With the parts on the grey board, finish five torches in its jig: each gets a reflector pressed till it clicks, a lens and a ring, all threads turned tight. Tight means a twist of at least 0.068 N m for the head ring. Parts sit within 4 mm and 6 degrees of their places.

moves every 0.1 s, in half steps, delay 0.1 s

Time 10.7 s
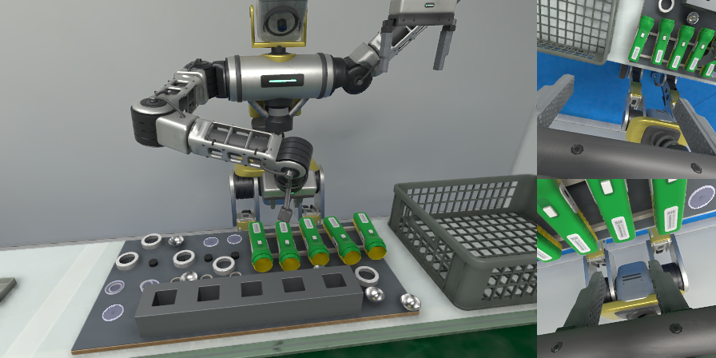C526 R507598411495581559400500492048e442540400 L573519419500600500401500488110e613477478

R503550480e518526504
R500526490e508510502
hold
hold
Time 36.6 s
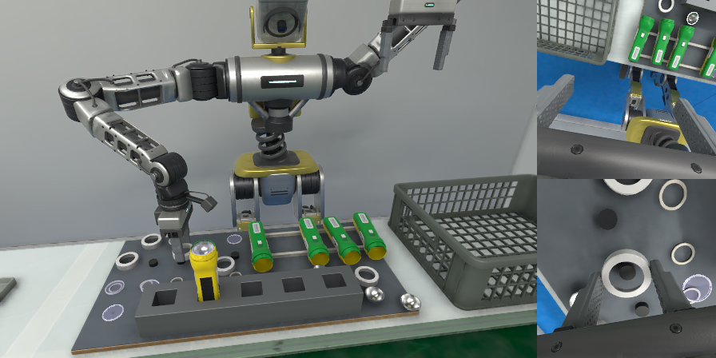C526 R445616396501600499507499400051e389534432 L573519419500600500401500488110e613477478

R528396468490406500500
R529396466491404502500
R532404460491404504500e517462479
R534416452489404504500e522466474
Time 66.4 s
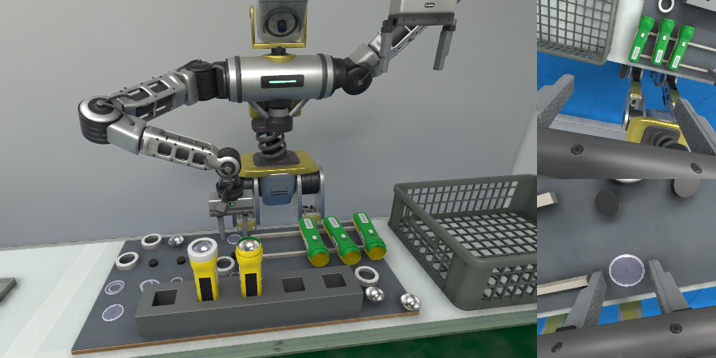C526 R473625418500600500401500489048e407541415 L573519419500600500401500488110e613477478

R500506500
R500504500500500500489
hold
hold
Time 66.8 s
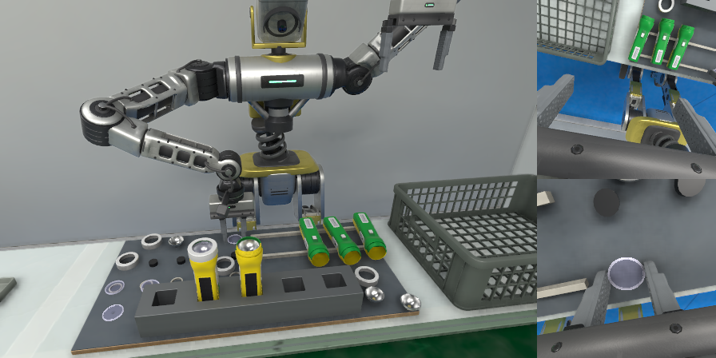C526 R473626418500600500401500488038e407542415 L573519419500600500401500488110e613477478

R498504500500500500497
hold
R498504500500500500496
R498504500500500500508
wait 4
R501476494
R504446482
R511416460e499448494
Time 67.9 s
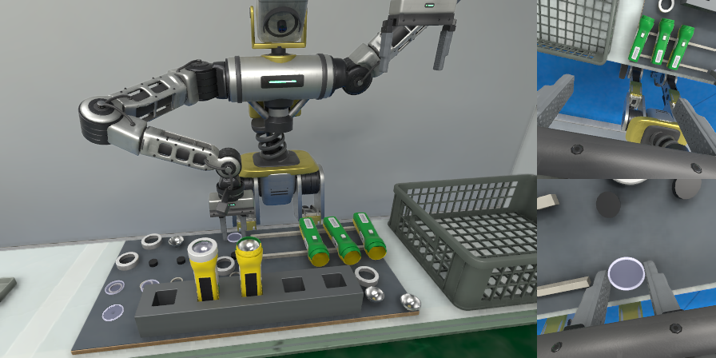C526 R474623417500600500401500488038e407541415 L573519419500600500401500488110e613477478

R520398439e509436488
R525390428e513436489 Le500500500
R524392425e517442490
R524394425
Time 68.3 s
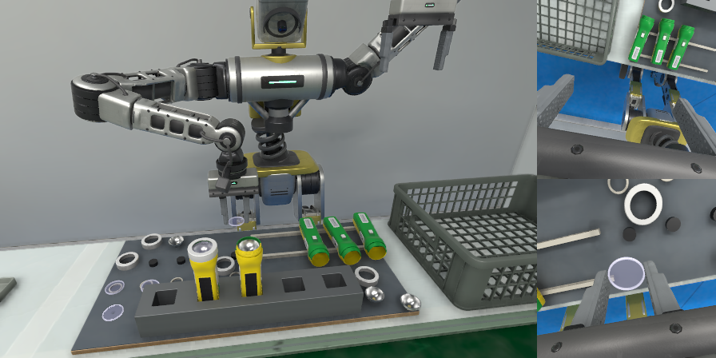C526 R478600404500600500401500488038e408529413 L573519419500600500401500488110e613477478

R524402423
R524422413
R525446401
R526478389
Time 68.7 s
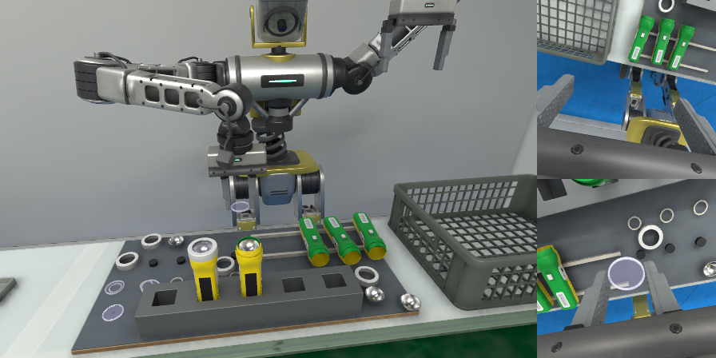C526 R483581386500600500401500488038e414520410 L573519419500600500401500488110e613476478

R525504385e564502472
R518516404
R512516429
R507510463
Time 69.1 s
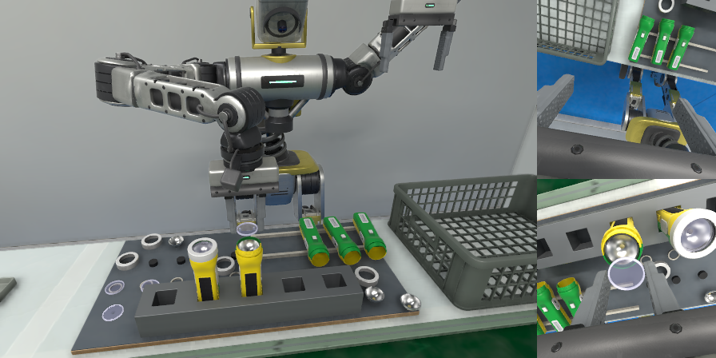C526 R488581364500600501401500488038e427520404 L573519419500600500401500488110e613477478

R501506488
hold
hold
hold
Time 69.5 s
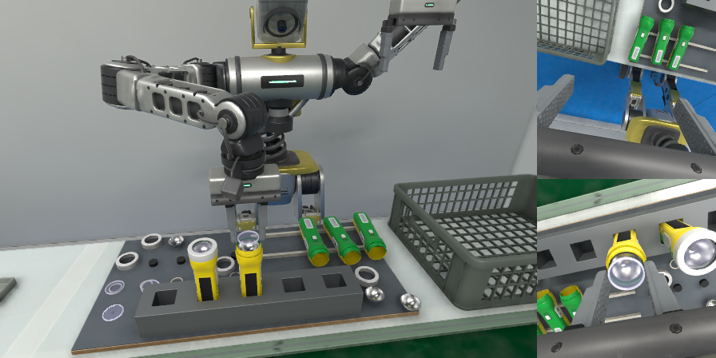C526 R488582361500600500401500488038e430521403 L573519419500600500401500488110e613477478

R500512500
R500522500
R500518500
R500506500500500500510
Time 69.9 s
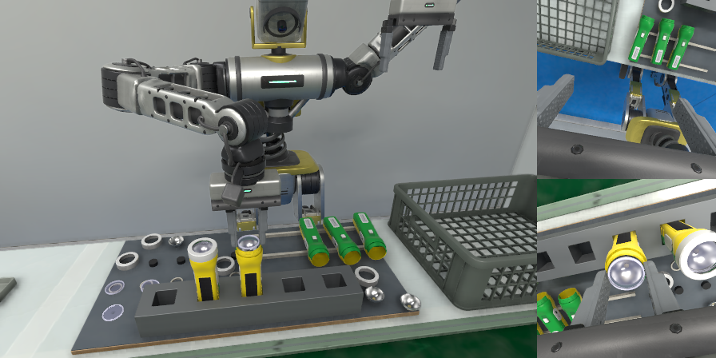C526 R488585361500600500401500488038e430522403 L573519419500600500401500488110e613477478

R500500500500500500509
hold
hold
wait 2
R499476504
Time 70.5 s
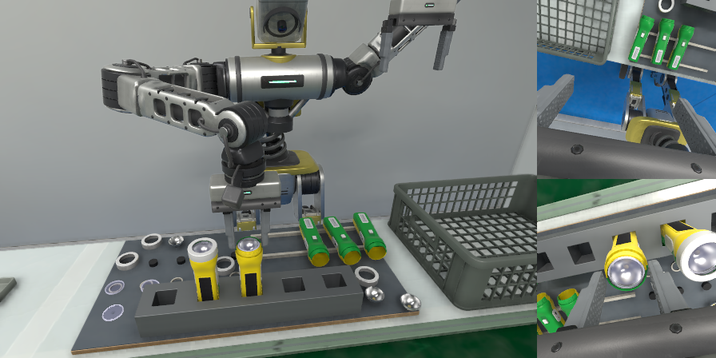C526 R488585361500600500401500488047e430523403 L573519419500600500401500488110e613477478

R500448510
R496428524
R489432538500500500514
R478484548e461482518
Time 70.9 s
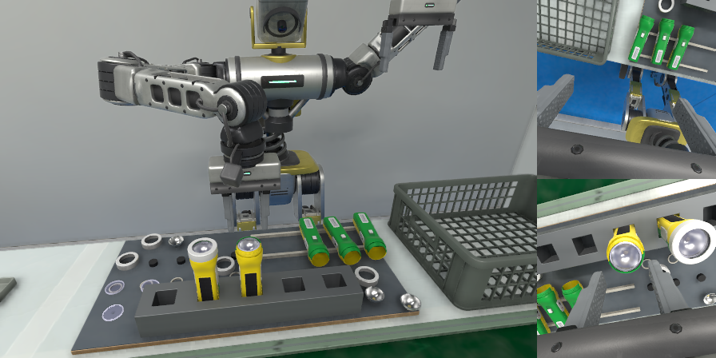C526 R488575363500600500401500488047e428519404 L573519419500600500401500488110e613477478

R472544551
R466584550
R464602549
R464608549
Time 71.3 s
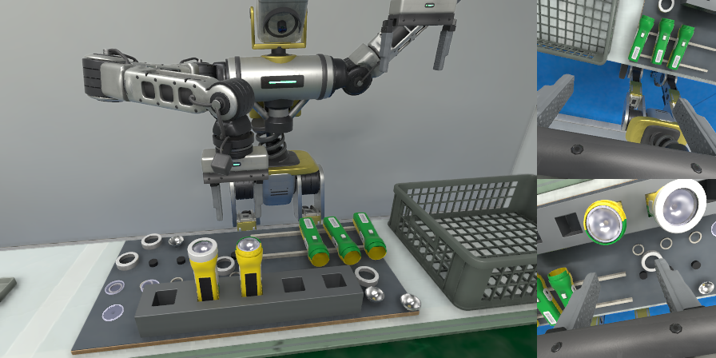C526 R482581374500600500401500489061e418520408 L573519419500600500401500488110e613477478

R464606549
R464604549e467538517
R466600548
R472580539
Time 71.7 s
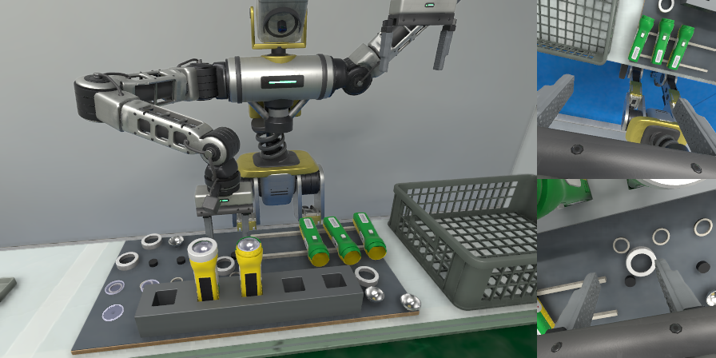C526 R474604385500600500401500489061e410530411 L573519419500600500401500488110e613477478

R480554526
R489528512
R497508503
hold
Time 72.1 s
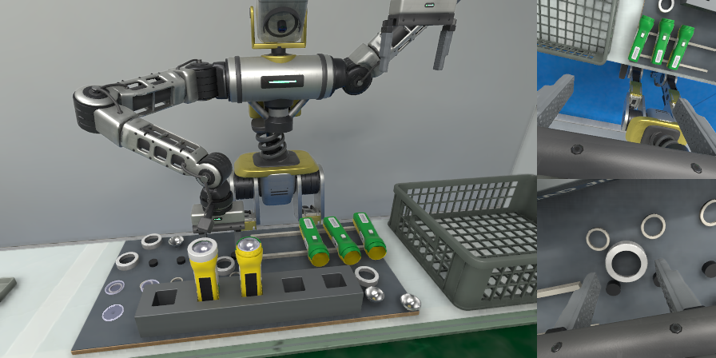C526 R470617391500600500401500488061e407535414 L573519419500600500401500488110e613477478

hold
hold
R500516498
R500530498
R500536500
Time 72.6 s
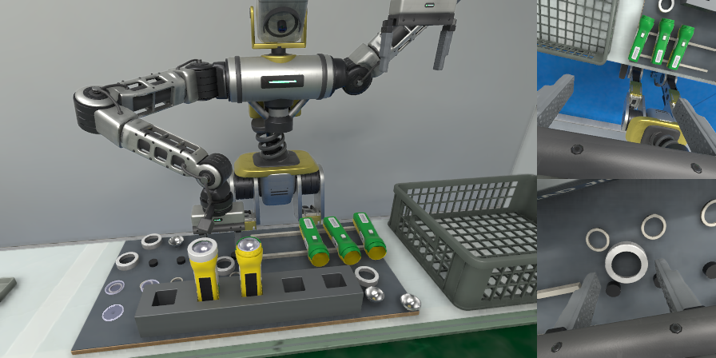C526 R470618391500600500401500488061e407536414 L573519419500600500401500488110e613477478

R500530500
R500518500
hold
hold
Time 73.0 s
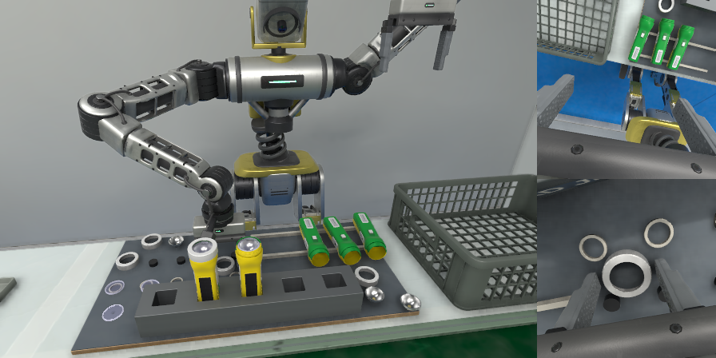C526 R470625391500600500401500488061e408539413 L573519419500600500401500488110e613477478

R500500500500500500488
hold
hold
hold
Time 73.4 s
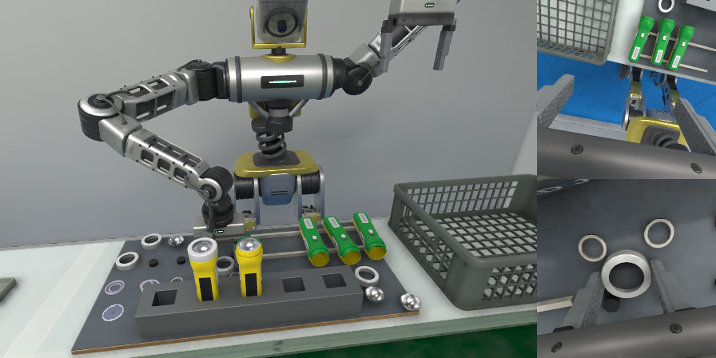C526 R470625391500600500401500488051e408539413 L573519419500600500401500488110e613477478

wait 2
R500476498500492500500
R503454495498478500500
R507444487496448499500e499464498
R510442482496420501500e503462495
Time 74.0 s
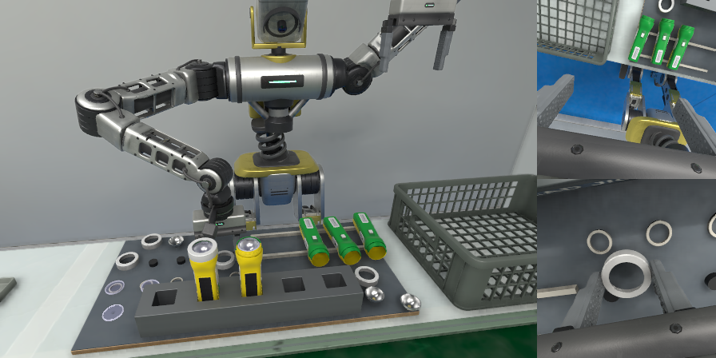C526 R470618390500600499403500476051e407537414 L573519419500600500401500488110e613477478

R513440478495406503500e506464493
R515440479495404503500e503466497
R513440478493402503500e507468497
R513440478493402504500e507468497
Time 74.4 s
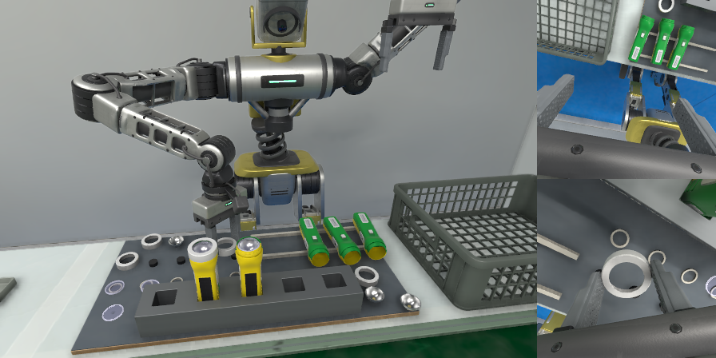C526 R473605386501600495441497419051e408529413 L573519419500600500401500488110e613477478

R513442478494404507500e509472496
R516440477492404506500e507472497
R513442478492404506500e506472499
R513444478494404509500e509474498
